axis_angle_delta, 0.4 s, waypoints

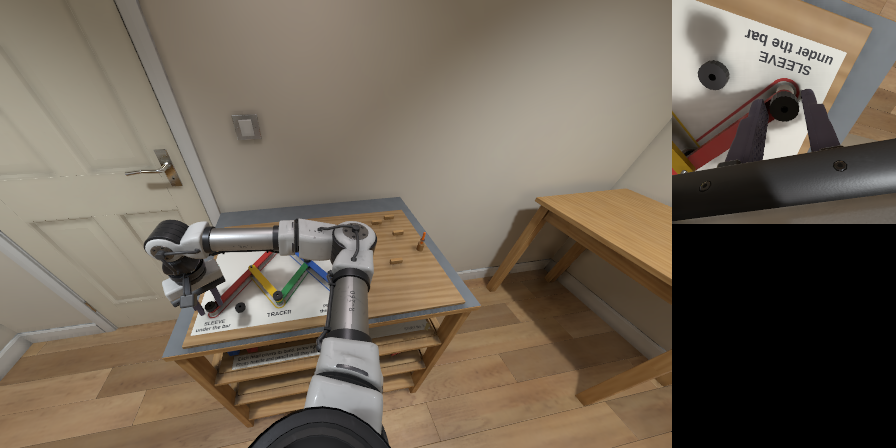R 628 253 849, -1 0 -100, -51 86 0, 33. Base. Camera 255 -14 1370, 78 -13 -62, -16 -99 0

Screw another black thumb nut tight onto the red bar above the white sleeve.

position: 0.0 0.0 0.0; rotation: -0.31 0.15 -0.94 0.2; gripper: 1.9
base: 0.0 0.0 0.0
